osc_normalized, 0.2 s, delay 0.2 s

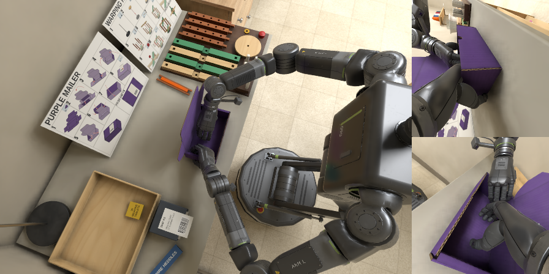R 490 -31 17, 1 0 -100, -2 100 0, 62, tips 15 8 124, 21 88 125, 4 83 125, -13 86 121, -27 87 110. L 510 107 19, 67 -2 -74, -2 100 -4, 19, tips 16 -29 124, 21 -62 124, 4 -64 124, -13 -66 121, -27 -66 109. Base. Camera 400 316 999, 9 -30 -95, -95 -30 0

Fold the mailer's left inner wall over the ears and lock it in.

[0.005, 0.001, -0.003, 0.000, 0.000, 0.000, -0.26, 0.000, 0.000, 0.000, 0.000, 0.000, 0.000, 0.000, 0.000, 0.000, 0.000, 0.000, 0.000, 0.000, 0.000, 0.000, -0.038, 0.008, 0.232, -0.017, 0.029, 0.042, 0.40, 0.000, 0.000, 0.000, 0.000, -0.008, -0.003, 0.000, 0.000, 0.000, 0.000, 0.000, 0.000, 0.000, 0.000, 0.000, 0.000, 0.000, 0.000]
